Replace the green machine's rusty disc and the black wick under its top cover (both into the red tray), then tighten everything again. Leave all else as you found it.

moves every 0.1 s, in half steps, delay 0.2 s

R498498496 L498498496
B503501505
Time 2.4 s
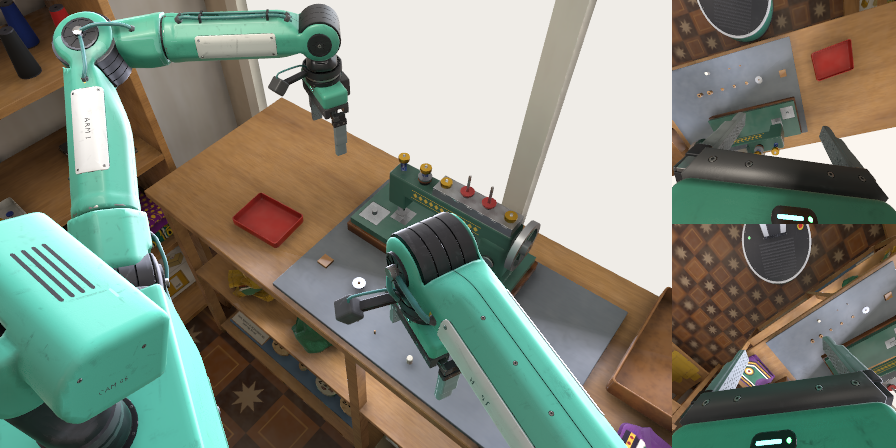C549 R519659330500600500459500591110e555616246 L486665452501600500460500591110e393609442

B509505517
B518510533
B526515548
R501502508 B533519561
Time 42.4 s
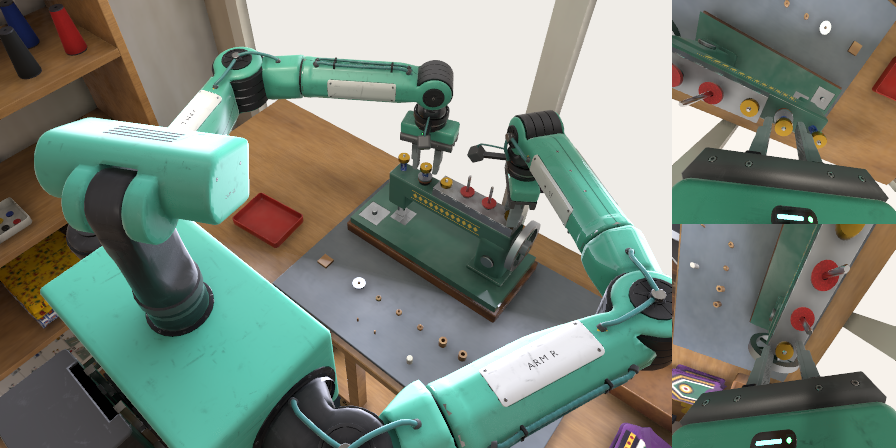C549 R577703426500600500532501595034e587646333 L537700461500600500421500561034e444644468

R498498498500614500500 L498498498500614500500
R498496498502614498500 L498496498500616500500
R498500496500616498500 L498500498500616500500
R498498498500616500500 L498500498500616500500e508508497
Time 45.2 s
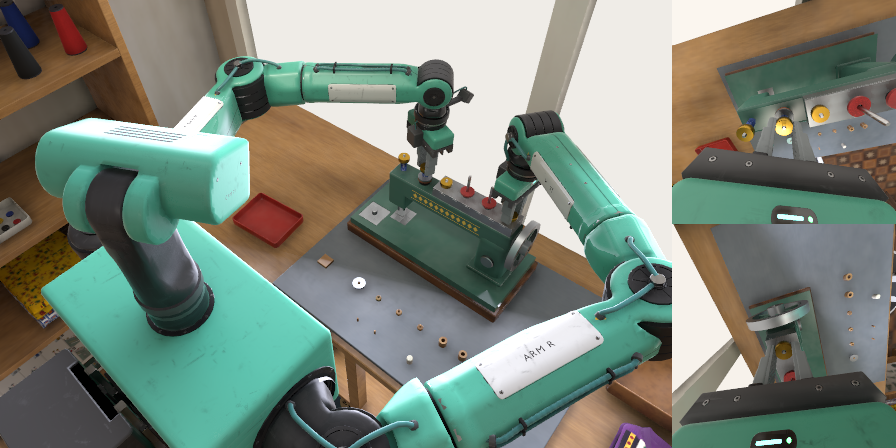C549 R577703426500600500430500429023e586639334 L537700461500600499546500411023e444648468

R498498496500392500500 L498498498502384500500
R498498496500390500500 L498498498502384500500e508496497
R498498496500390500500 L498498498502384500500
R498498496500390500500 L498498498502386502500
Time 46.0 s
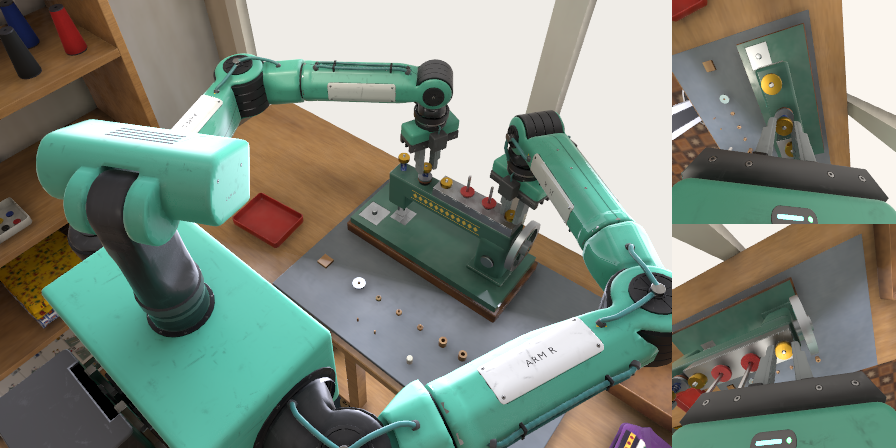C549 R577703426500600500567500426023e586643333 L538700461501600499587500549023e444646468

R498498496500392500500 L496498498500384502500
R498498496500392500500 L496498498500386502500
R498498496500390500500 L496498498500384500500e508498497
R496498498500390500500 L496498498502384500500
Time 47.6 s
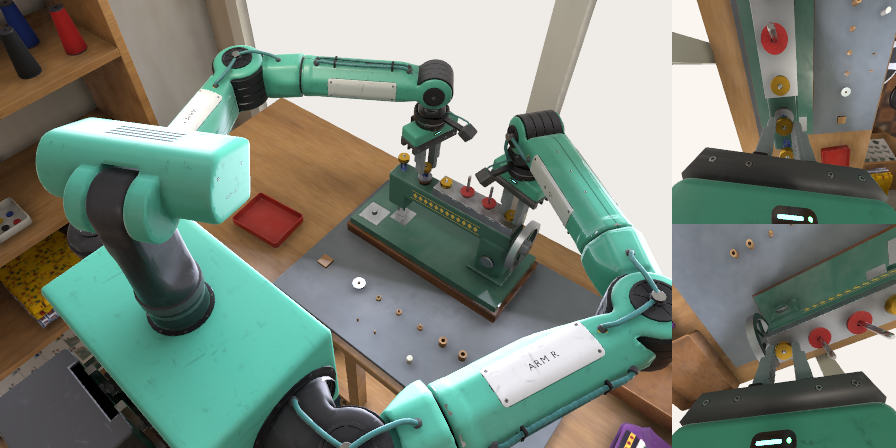C549 R577703426500600500435500576023e587647333 L537700461500600500422500437023e444642468

R496492498500462500500 L498492498502460500500
R498488496 L498488498
R498488496 L498488498
hold
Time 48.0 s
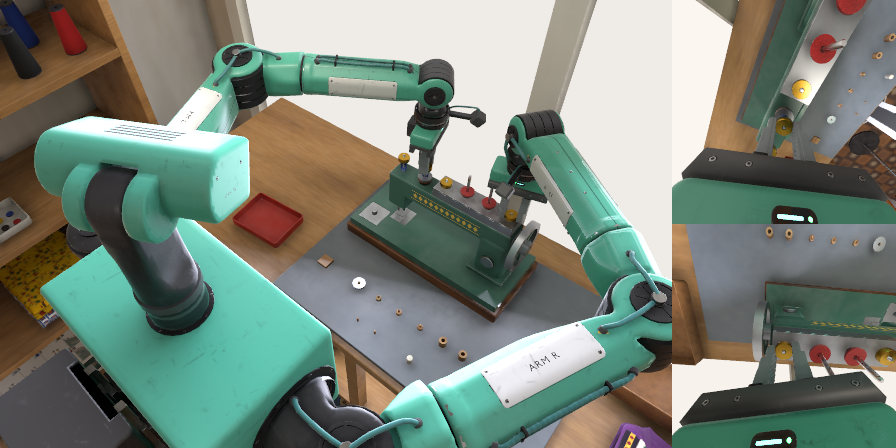C549 R577703426500600500410500544023e587647333 L537699461499600500456500410023e444640468

hold
hold
R496492498 L498494496
R496486498 L498488496
R498478498 L498478498
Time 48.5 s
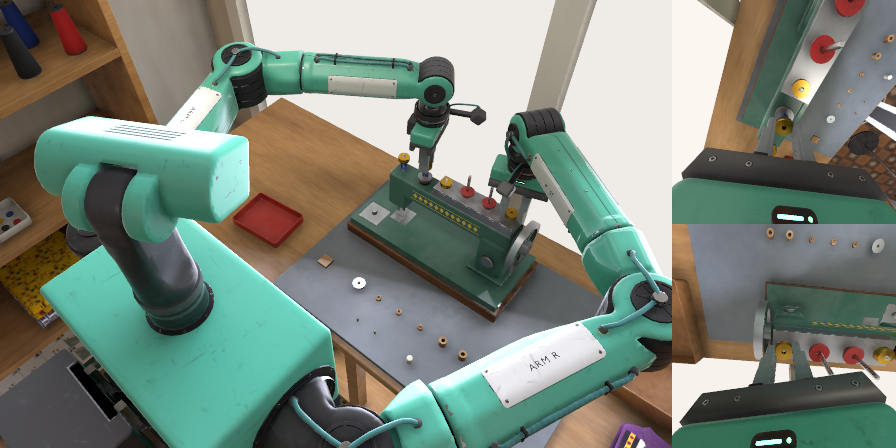C549 R577702426500600500410500544023e587647333 L537698461499600500456500410023e444640467

R497472492 L494470499500502500500e502486496
R498464470500502500500 L479454494500516500500e488474499
R499460444500506500500 L456444489498530500500
R502472413500508500500 L425462481498538500500
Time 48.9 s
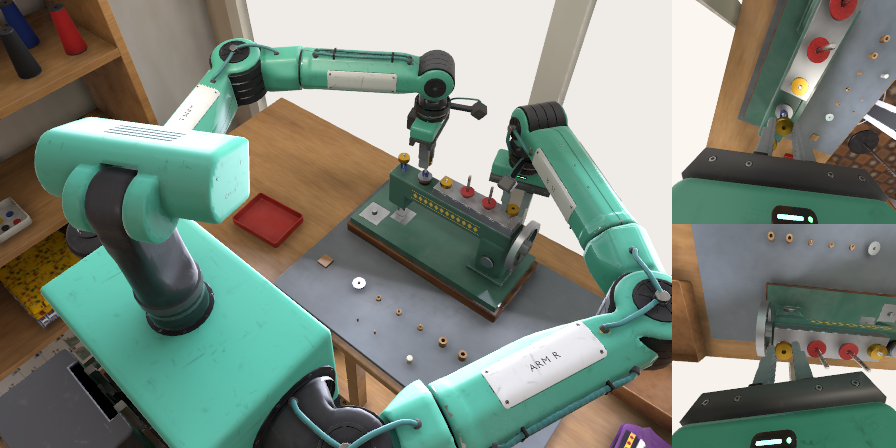C549 R577698425500600500410500544023e587645333 L537694461499600500454500411023e444638467

R502488393500508500500e529496404 L398494474498540500500
R502500383500508500500e526500396 L388514473500540500500
R503506385498508500500e520504397 L388522475498540500500
R503522387498510502500 L393538476498540502500
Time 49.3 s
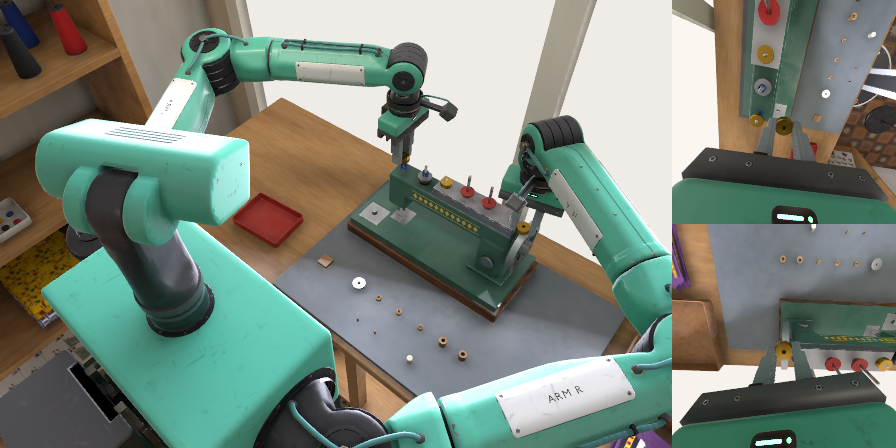C549 R577693404501600501413500549023e593643312 L518689457500600501429501429023e426635473

R504540393498510502500 L401554477498540502500
R503566409498508500500 L419578481500540500500
R502586431500508500500 L442594487500540500500
R499604460500508500500 L465608492498540502500e479548507
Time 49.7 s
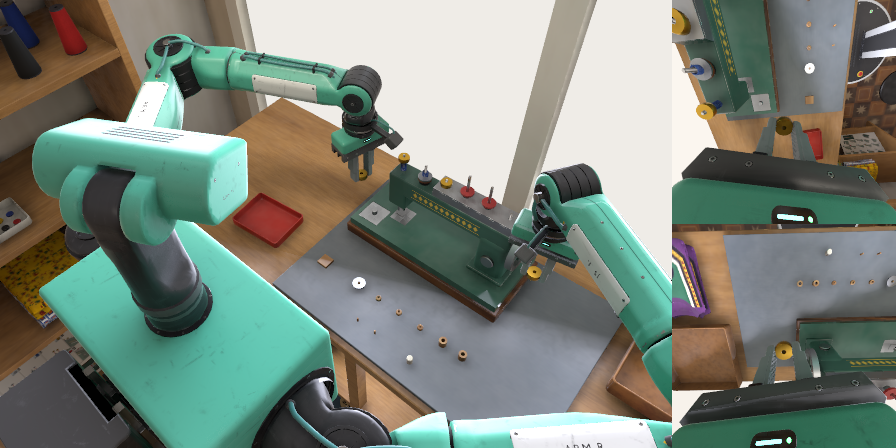C549 R578699384500600500416500554023e595645295 L500697453500600500414500449023e412639476

R500610480500508500500 L483612496498540500500e502546502
R499612492500508500500e499542508 L494614499500540500500
R500614496500508500500e499542512 L496614498500540500500
R498612500500508500500 L498612498500540500500
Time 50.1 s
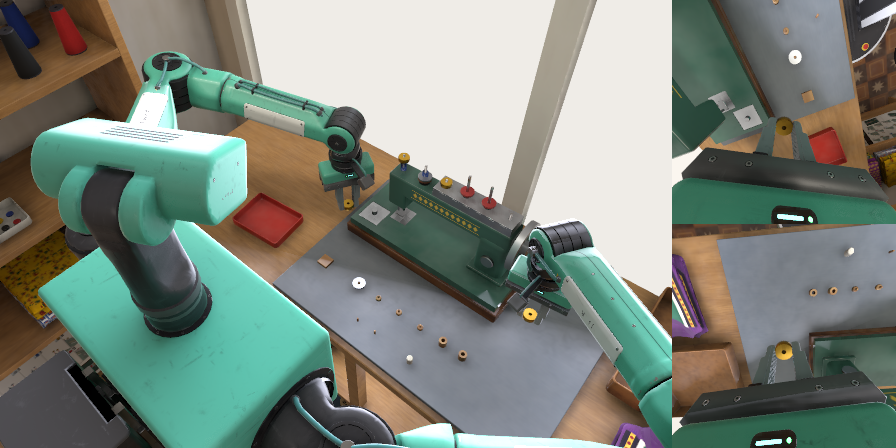C549 R578721377500600500419500559023e595654286 L494720452500600500403500476023e405648477

R496614498500508500500 L496612496500540498500
R498600498502508500500 L498600498500540498500
R498584498502508500500 L498584498500538498500
R498564498 L498566498502524500500
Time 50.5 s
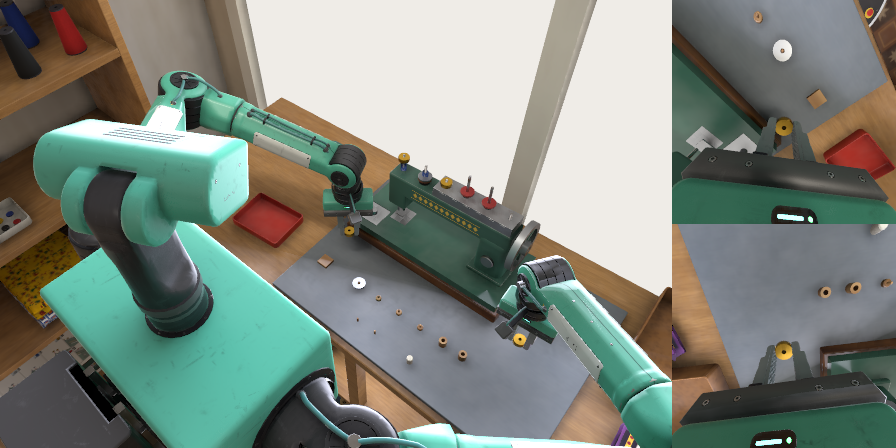C549 R578745377500600499423500564023e595663289 L494744452500600500400500505023e408660477

R498550498 L498550498e514522496
R498536498 L498534500e514516496
R498526500 L498526498e510514497
R498516500 L498516498e508512497
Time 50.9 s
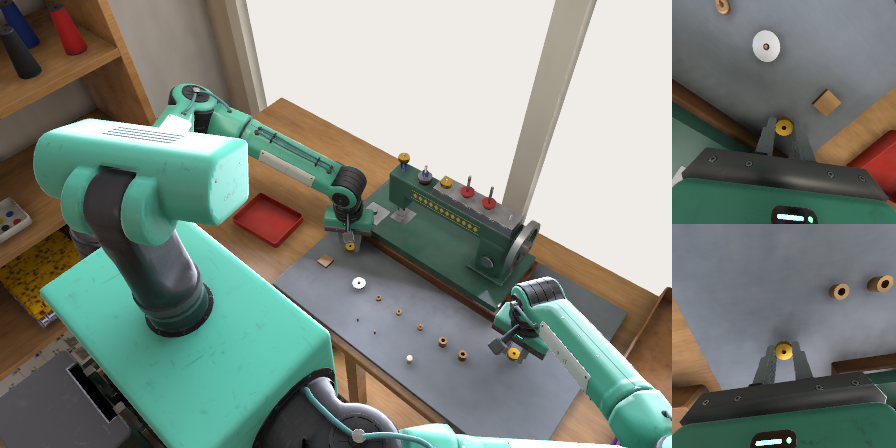C549 R578758377500600500425500566023e594670291 L494757452500600501402499519023e411667476

R498508500 L498508500e502504500
R498502498 L498504500
hold
hold
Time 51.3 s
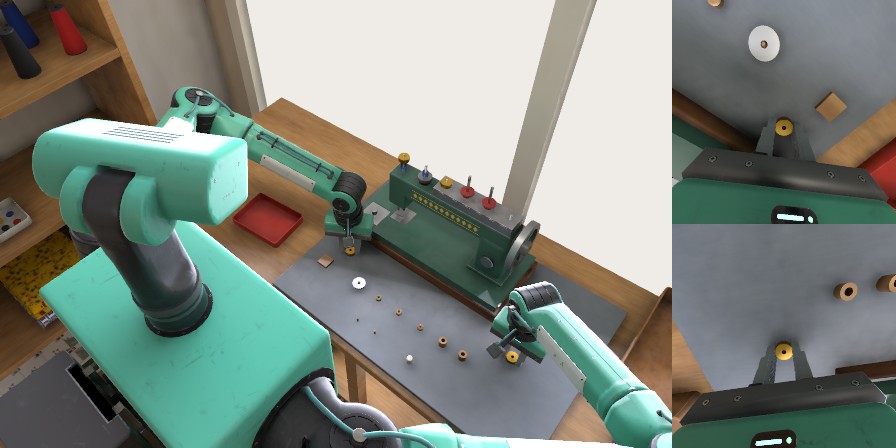C549 R578761377500600500425500566023e594672292 L494760452500600500402500519023e412669476

R498502498500500500517 L498502498500500500517
hold
hold
hold
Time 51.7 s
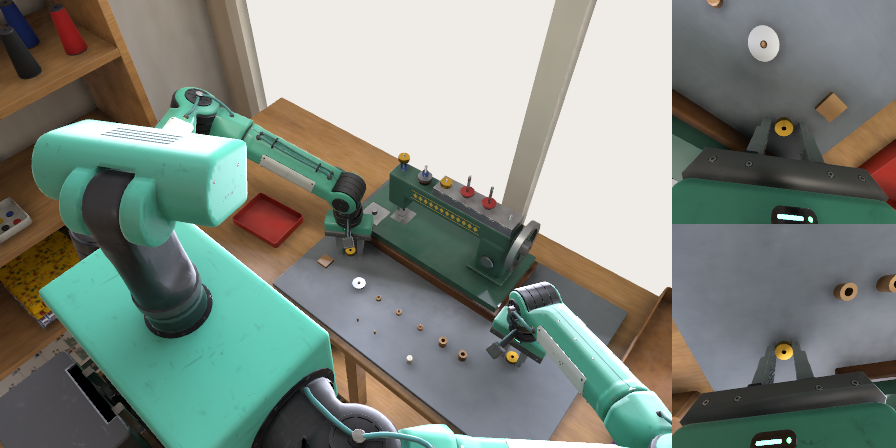C549 R578762377500600500425500566036e594672292 L494761451500600501402500519040e412669476

L498498500
R498490500 L498490500
R498480500 L498482500
R498468498 L498468498
R498458498500500500504 L500456498500500500490
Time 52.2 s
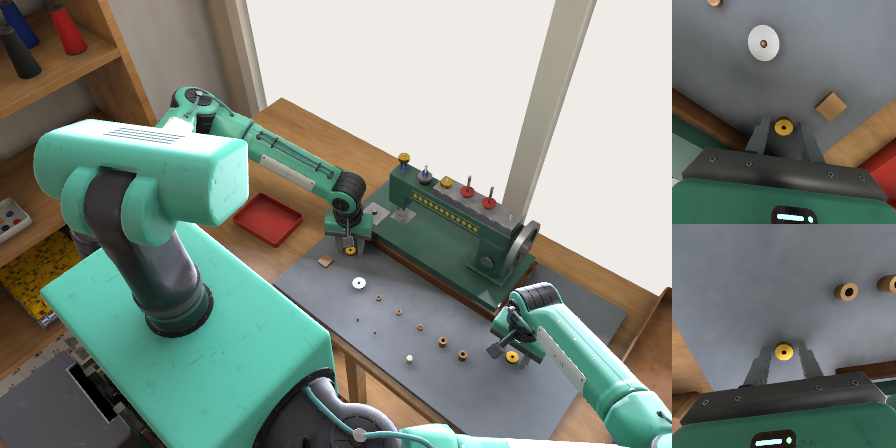C549 R578761377500600500425500566040e594672292 L494760452500600501402500519040e411669476

R500436498e504468500 L500434498500506500500
R500414498 L500414498500514500500
R500398498 L502396500500518500500
R496390498e501478492 L504386502500520500500e494442503
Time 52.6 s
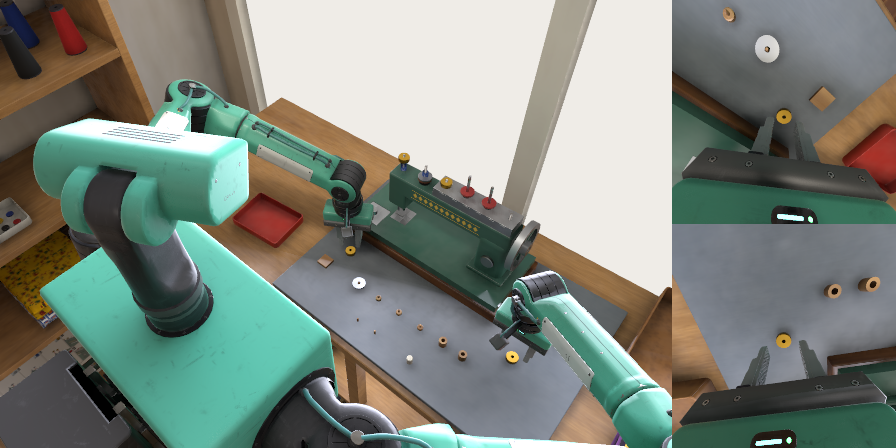C549 R578750377500600500425500566044e594668290 L494749452500600501402500522030e410665477

R498386500e503456494 L515384504498520500500e504442504
R498386500 L527388507498518500500e518446498
R495384511 L543392509500518500500
R488392518 L556400512500518500500
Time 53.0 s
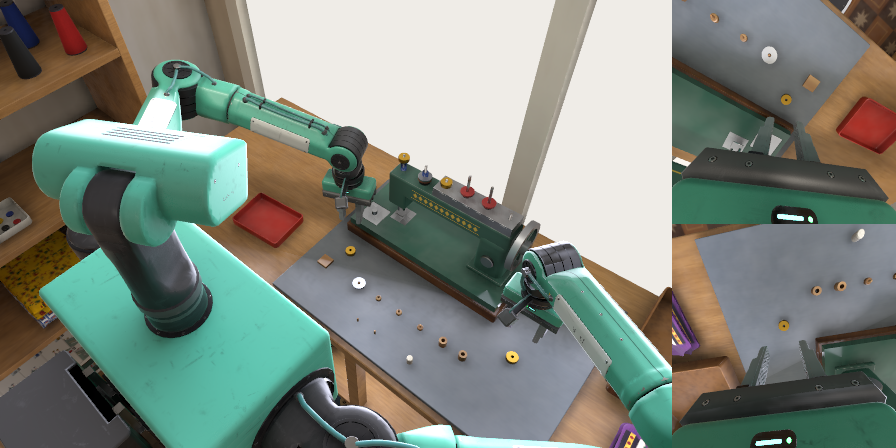C549 R578728377500600501425500566044e595660286 L496726452500600500407500536030e408653477

R480398537 L570410514500518502500
R470408552 L581420517500518502500
R462420569 L589428520500518500500
R455430580e491464596 L591436522500518498500e588470476
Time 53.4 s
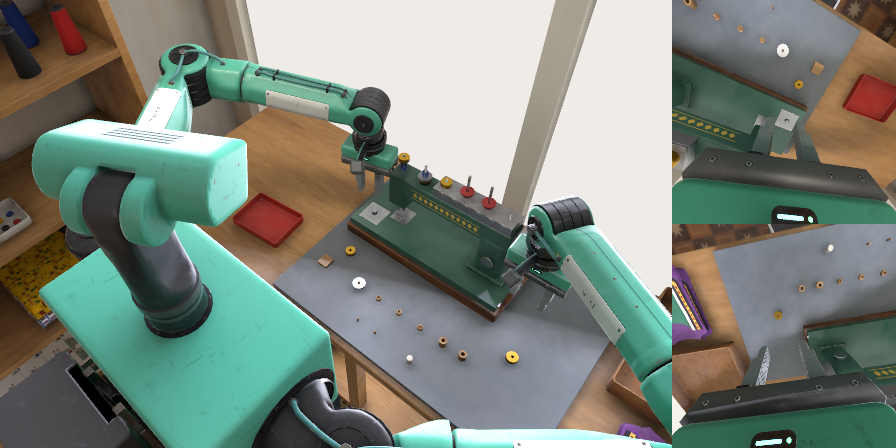C549 R575706382500600500425500566044e595650290 L509706455500600500412500548030e416644476

R452440584e486464600 L593440521502518498500
R451448582 L591444520502520498500
R463478563 L570484514500518500500
R477504541 L548524511500516500500
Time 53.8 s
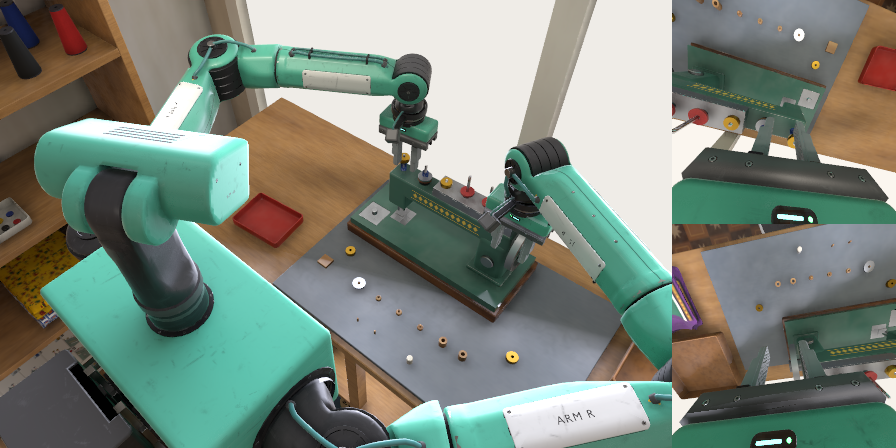C549 R567692399500600500425500566044e594643307 L528693459500600500419500559030e433638471

R488512518 L523552505502510500500
R495504505 L506554501
L498542498502502498500
L496530496
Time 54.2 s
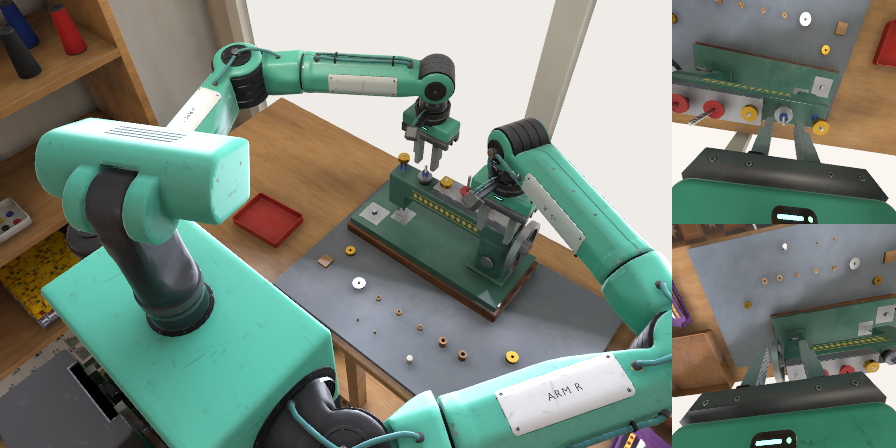C549 R563692407500600500425500566044e591641318 L538698461499600500425499566030e444640467

L496516498
L498508500
hold
hold
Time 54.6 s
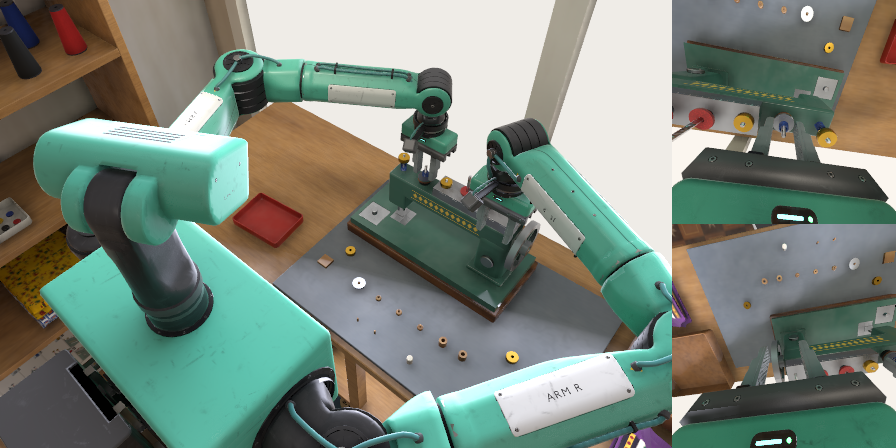C549 R563692406500600500424500566044e591641318 L537704461500600500426500567030e444644468

L498498498500500500479
hold
hold
hold
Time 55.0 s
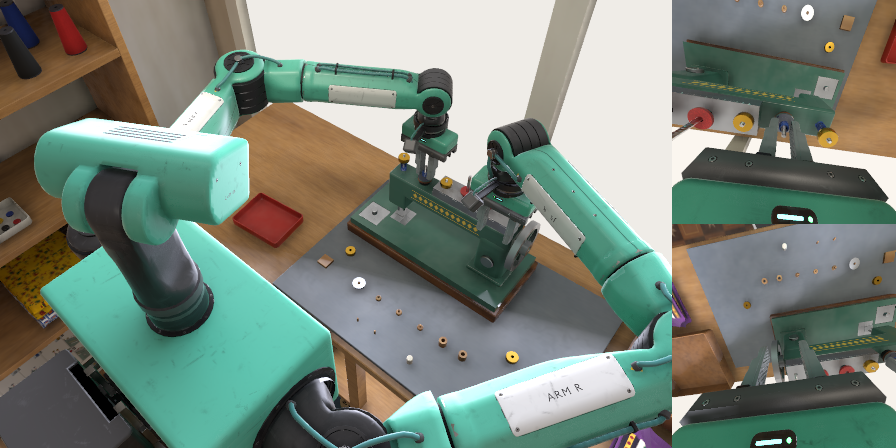C549 R563692407500600500424500566044e591642318 L538704461500600500426500567014e444644468

hold
L498498498500500500495
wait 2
L496490498
L496482498
L498470498
R498494500 L498462498
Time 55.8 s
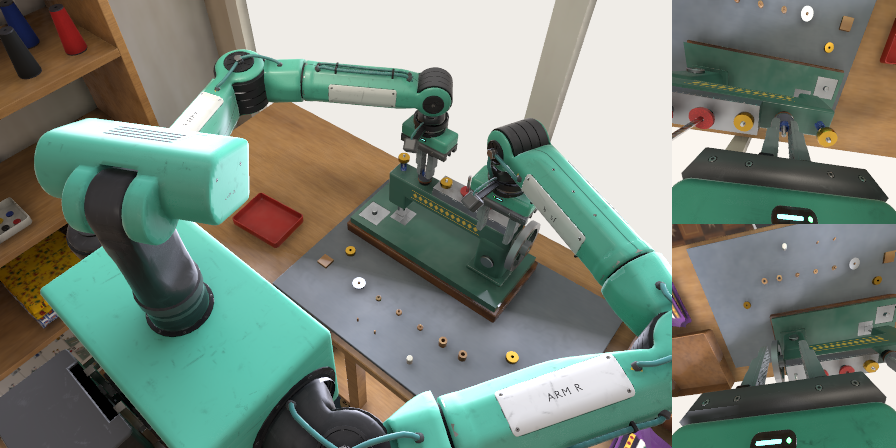C549 R563692407500600500424500566044e591642318 L537703461500600500426500567013e444643468

R496472502 L498454498e505474493
R491450509 L496452498
R478438537 L478444499
R464444567 L451448498
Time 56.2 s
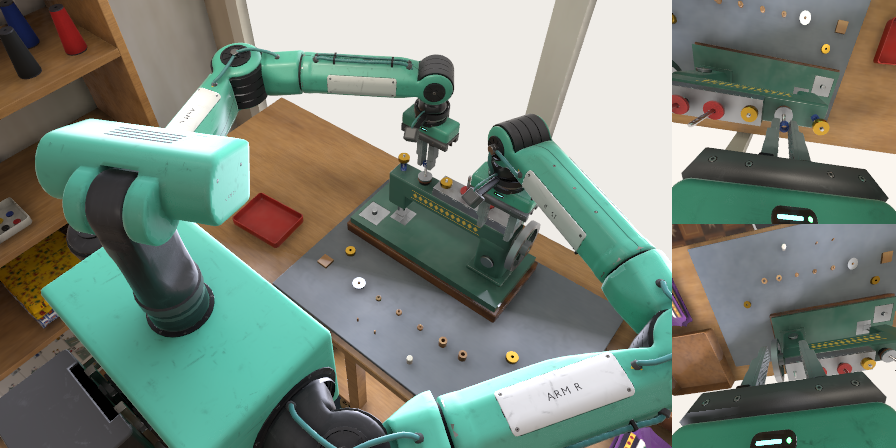C549 R563689407500600500424500566044e591641318 L537696461500600500426500567013e444640468

R450464592e457472600 L420476501
R444488603 L396514502
R444500605 L385532499
R446502603 L387536495
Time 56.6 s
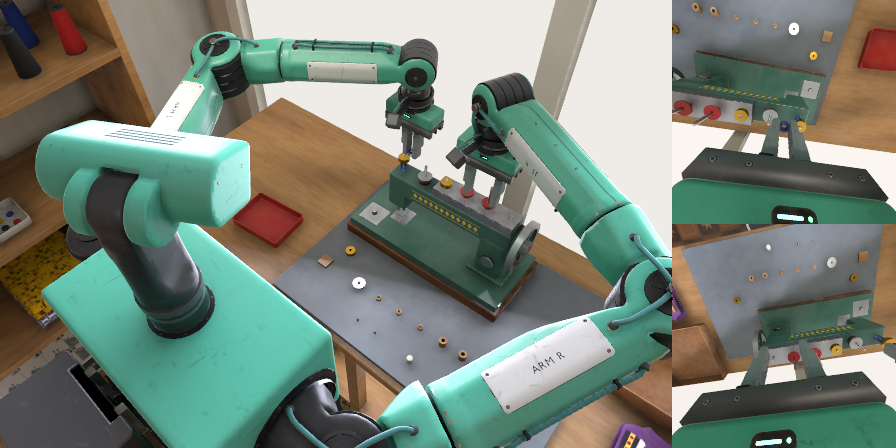C549 R556679422500600500425500566044e586635332 L526689461500600501426500567013e435636470

R448500603 L391540495
R449502601 L395548494e405524513
R451516596 L405562495e412528508
R456536588 L415576496e426534505
